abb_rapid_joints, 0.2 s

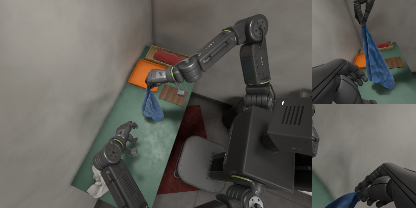R joints 143 35 -121 111 78 -49 70, 533 -86 1186, 33 9 -94, 91 24 34, 0, tips 13 40 104, 22 44 106, 2 38 105, -11 38 102, -24 40 91. L joints 104 42 -93 78 137 -71 -24, 527 107 1101, -31 -22 -92, -45 89 -6, 38, tips 13 -14 104, 18 -64 105, 3 -64 105, -11 -65 102, -23 -66 91. Torso joints 676. Base. Camera 383 213 1783, 15 -36 -92, -93 -36 -1
T_ROB_R: MoveAbsJ [142.7,34.9,-120.6,111.0,77.8,-49.2,70.1], vmax, fine, tool0;
T_ROB_R: g_MoveTo 0.0;
T_ROB_R: Set_thumb [13.3,40.2,104.5];
T_ROB_R: Set_index [22.1,43.8,106.0];
T_ROB_R: Set_middle [2.3,37.8,104.9];
T_ROB_R: Set_ring [-10.6,38.0,102.1];
T_ROB_R: Set_little [-23.6,39.6,91.3];
T_ROB_L: MoveAbsJ [104.0,42.5,-93.4,77.6,136.7,-70.7,-24.2], vmax, fine, tool0;
T_ROB_L: g_MoveTo 37.7;
T_ROB_L: Set_thumb [12.6,-14.0,104.4];
T_ROB_L: Set_index [18.0,-64.2,105.3];
T_ROB_L: Set_middle [3.3,-64.4,105.0];
T_ROB_L: Set_ring [-10.8,-64.6,102.5];
T_ROB_L: Set_little [-23.0,-66.0,91.5];
Set_torso [676.1];
Set_base [0.0,0.0,0.0];

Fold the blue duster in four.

T_ROB_R: MoveAbsJ [142.7,34.9,-120.6,110.9,77.9,-49.2,70.1], vmax, fine, tool0;
T_ROB_R: Set_thumb [15.8,62.6,94.2];
T_ROB_R: Set_index [16.1,29.8,100.0];
T_ROB_R: Set_middle [3.8,32.1,101.6];
T_ROB_R: Set_ring [-10.6,38.0,102.2];
T_ROB_R: Set_little [-23.5,39.5,91.3];
T_ROB_L: MoveAbsJ [102.9,45.7,-94.8,78.6,140.2,-68.1,-18.5], vmax, fine, tool0;
T_ROB_L: g_MoveTo 38.0;
T_ROB_L: Set_thumb [12.6,-13.4,104.2];
T_ROB_L: Set_index [17.6,-64.7,105.8];
T_ROB_L: Set_middle [3.2,-64.1,105.1];
T_ROB_L: Set_ring [-10.8,-64.7,102.4];
T_ROB_L: Set_little [-22.9,-66.0,91.4];
Set_base [0.1,-0.1,0.0];
